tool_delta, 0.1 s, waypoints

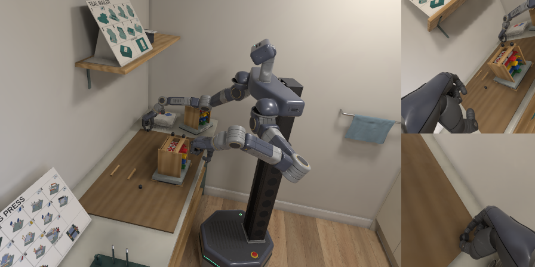R -286 997 1821, 0 100 0, -95 0 -31, 7, tips 15 30 125, 16 60 126, 6 43 74, -10 41 66, -21 40 59. L 55 667 1013, -20 97 16, 76 26 -59, 19, tips 16 -23 107, 17 -71 107, 6 -43 74, -10 -40 66, -21 -39 60. Base. Camera 1024, 5 48 88, 100 -9 0

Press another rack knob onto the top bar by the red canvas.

R500500500500500500493t501511496i502489496m500500498r500500498l500500499 L500500500500500500501t500500500i500499501m500500500r500500500l500500500 B500500500
